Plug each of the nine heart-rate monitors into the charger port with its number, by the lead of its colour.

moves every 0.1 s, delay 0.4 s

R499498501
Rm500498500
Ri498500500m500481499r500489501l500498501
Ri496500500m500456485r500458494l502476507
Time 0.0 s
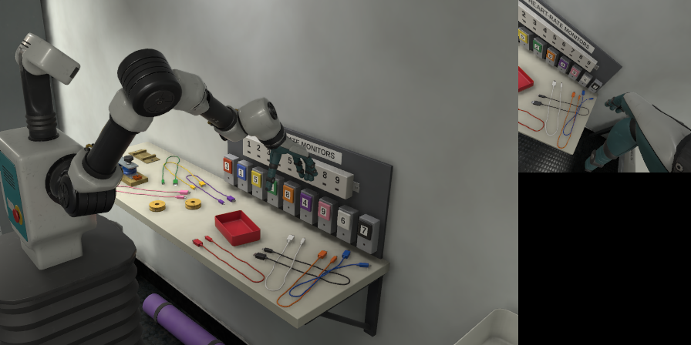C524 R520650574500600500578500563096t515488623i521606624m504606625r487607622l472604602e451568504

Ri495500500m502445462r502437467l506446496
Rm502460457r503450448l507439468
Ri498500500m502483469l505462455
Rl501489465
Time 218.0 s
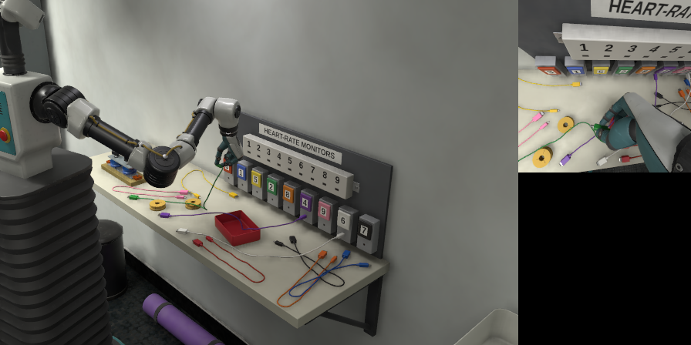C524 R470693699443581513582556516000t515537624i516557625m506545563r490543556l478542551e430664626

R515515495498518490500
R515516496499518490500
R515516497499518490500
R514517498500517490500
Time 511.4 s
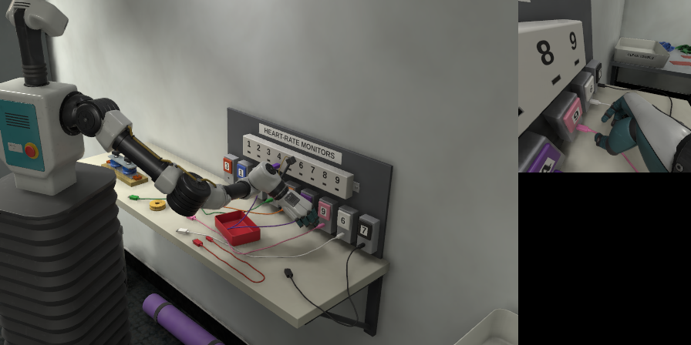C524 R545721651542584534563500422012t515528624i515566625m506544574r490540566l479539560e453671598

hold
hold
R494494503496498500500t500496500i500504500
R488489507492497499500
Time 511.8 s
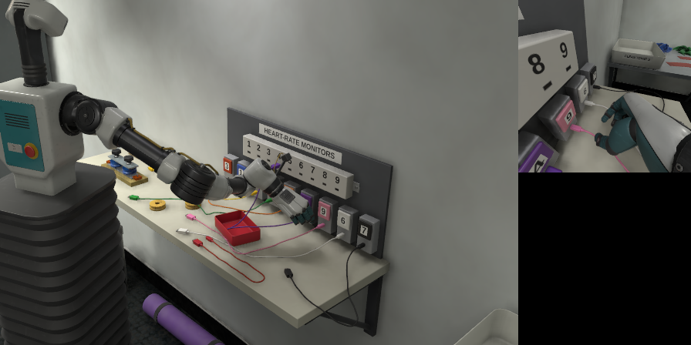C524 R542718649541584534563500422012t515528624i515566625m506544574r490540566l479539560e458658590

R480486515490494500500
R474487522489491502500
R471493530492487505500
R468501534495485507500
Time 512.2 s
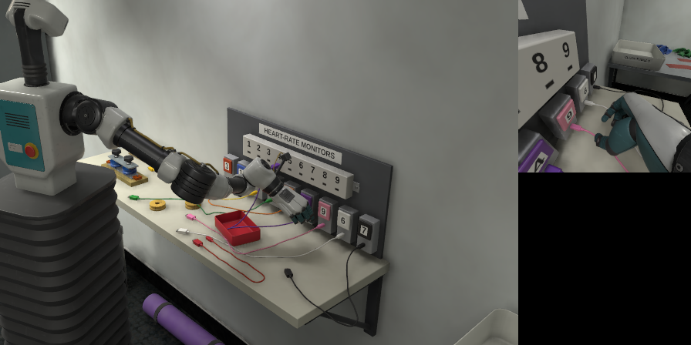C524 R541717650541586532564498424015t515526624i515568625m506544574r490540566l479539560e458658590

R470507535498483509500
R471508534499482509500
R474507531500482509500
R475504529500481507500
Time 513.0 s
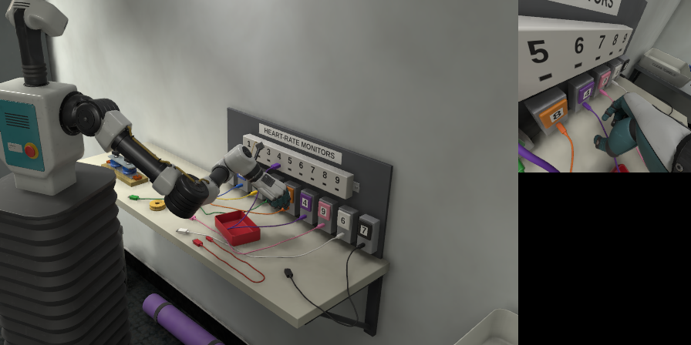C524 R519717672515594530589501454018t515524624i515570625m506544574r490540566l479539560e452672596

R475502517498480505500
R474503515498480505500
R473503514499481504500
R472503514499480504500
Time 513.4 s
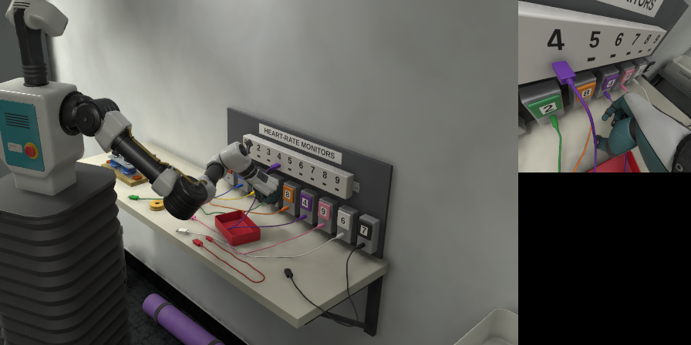C524 R509718681500595531598507479018t515524624i515570625m506544574r490540566l479539560e451673597

R473500516500480503500
R475497518501481502500
R478492521503481500500
R480490522504481499500
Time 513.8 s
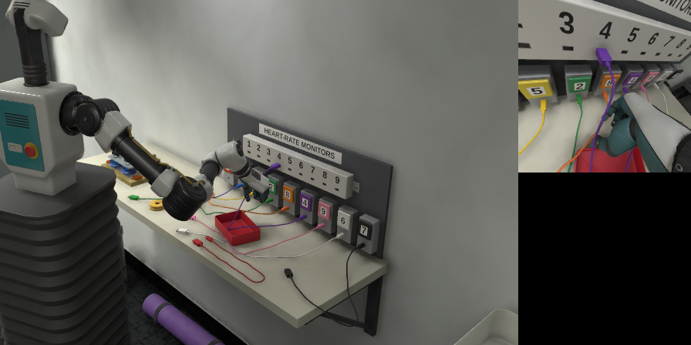C524 R498720687486595527599513506018t515524624i515570625m506544574r490540566l479539560e451674596

R481487524505480498500
R482486525506481498500
R482487526507482497500
R482488527508482497500
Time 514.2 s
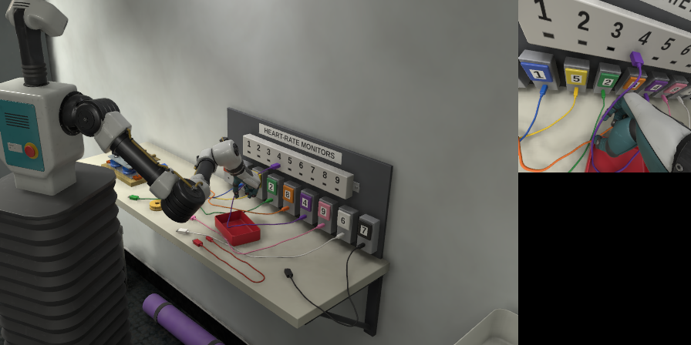C524 R489719694478595523593514533018t515524624i515570625m506544574r490540566l479539560e449676597

R479492528509482498500
R477495529509482498500i499500500
R474499530510483499500
R472501530510485500500
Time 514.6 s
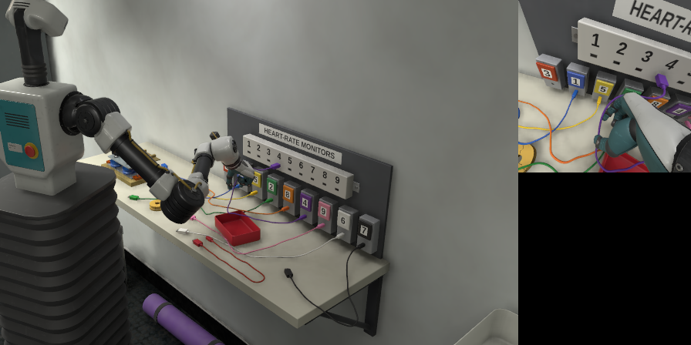C524 R482714704474593525582507557018t515524624i515570625m506544574r490540566l479539560e448678601

R474502526509488501500
R478501521507490500500
R485500512504494500500i501499500
R489500508i501498500
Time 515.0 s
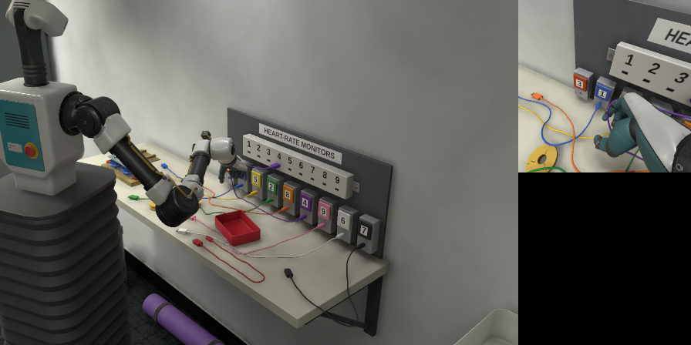C524 R473713716470590530566497575018t515524624i514570625m506544574r490540566l479539560e444685608

Ri501497500
Rm500499500
hold
Ri502496500 B498500501
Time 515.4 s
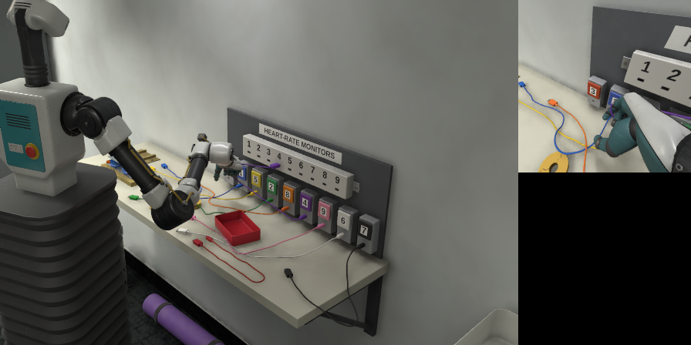C524 R468713721466587536559490580019t515524624i514572625m506544574r490540566l479539560e439690612

Rm501500500 B488498500
Ri502496500 B474496500
Ri502496500 B461494499
B456493499
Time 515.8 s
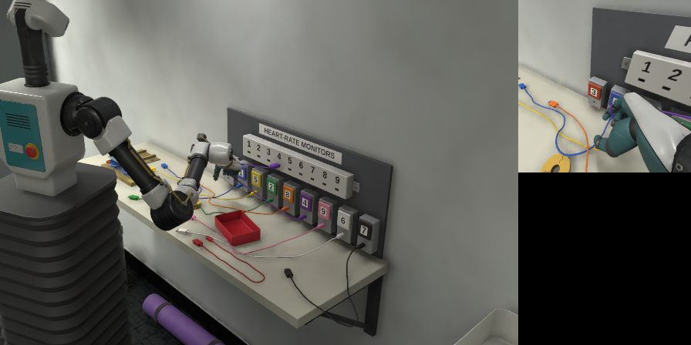C524 R468713721466586537560490579019t515523624i514572625m506543575r490540566l479539560e438691612

B461494498
B475496499
Rm499500500
hold
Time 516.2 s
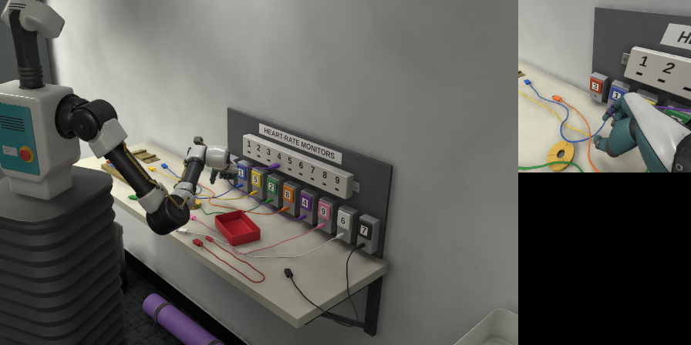C524 R464713712465587536559490580018t515523624i515570625m507543575r490540566l479539560e436691603

hold
Ri500500499
hold
Ri500501500
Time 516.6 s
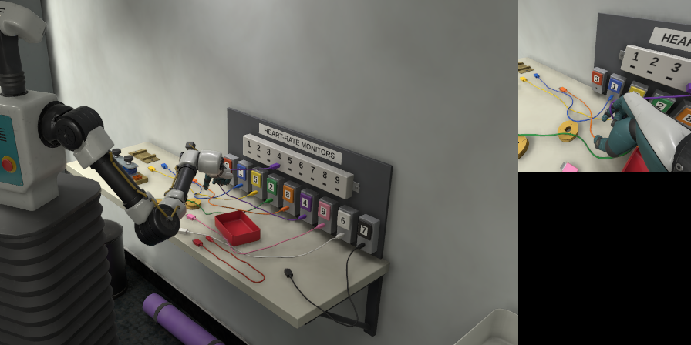C524 R461713701466587535558490581017t515523624i516568625m506543575r490540566l479539560e432692594

hold
hold
hold
hold
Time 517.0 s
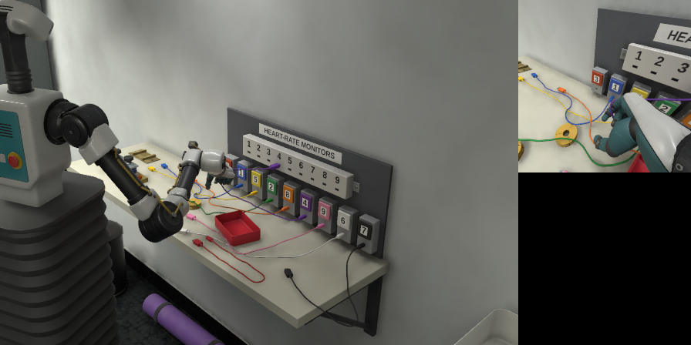C524 R462713704466587534558491581017t515523624i516568625m506543575r490540566l479539560e433691594

Ri500501500
hold
R499500500500500500500
R500511502499502502500
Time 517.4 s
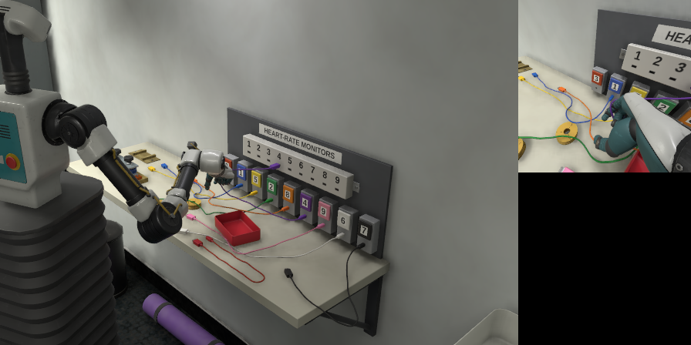C524 R462713703466587534558491581018t515523624i516569625m506543575r490540566l479539560e433691594

R500524505497505505500
R498531507497505507500i499499500
R496528507498504507500
R496518504499503505500
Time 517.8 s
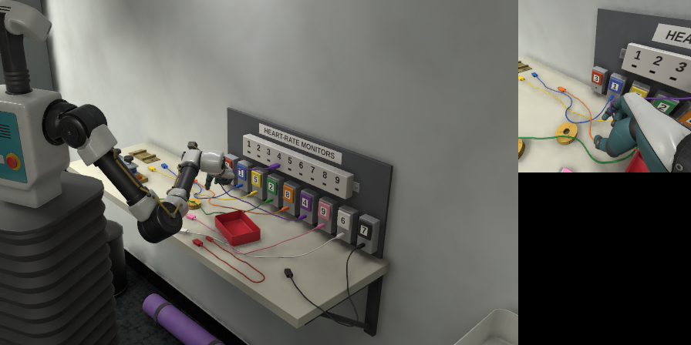C524 R462714703465587534558491581019t515523624i515571625m506543575r490540566l479539560e433691594

hold
Ri501497500
hold
R497500500
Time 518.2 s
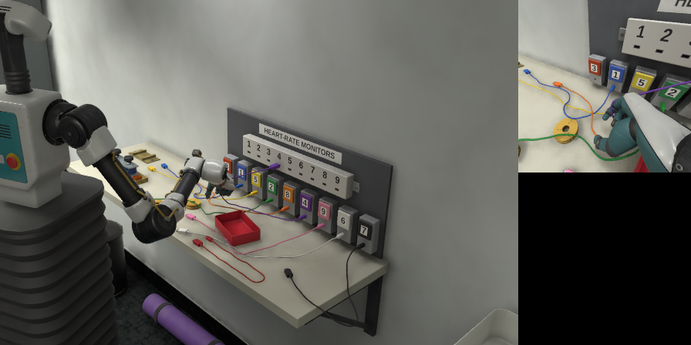C524 R462725705460585534564499577019t515524624i514571625m506543575r490540566l479539560e428695599

R493502497
R484505491
R474509485i501497500
R467512480
R463515479499499500500
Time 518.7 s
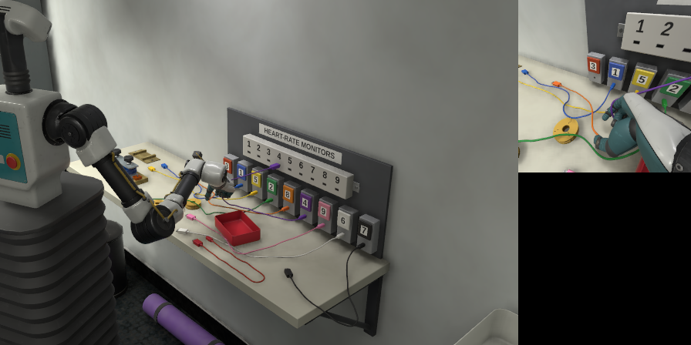C524 R461726705459584535565500576018t515523624i515571625m506543574r490540566l479539560e427696599

R461519480498499500500i502493500
R462522485
R467526491i503487500m500499498
R496496503500500499500t500496500i503489500r500499498 B500500500
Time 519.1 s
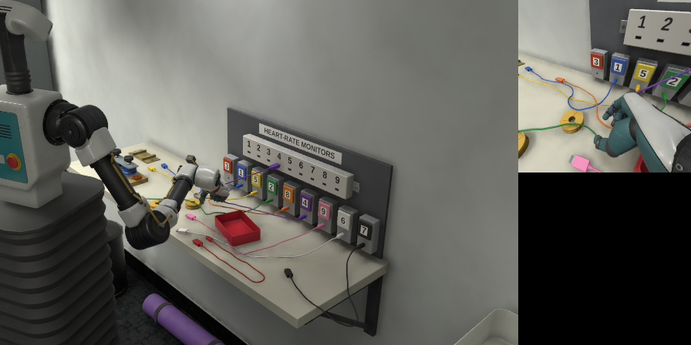C524 R456728700460584536565499576020t515523624i514573625m506544575r490540566l479539560e423697592

R504488506i501500500m500494494
Ri499506500m500492492
Ri499506500m500495495
Rm500496496
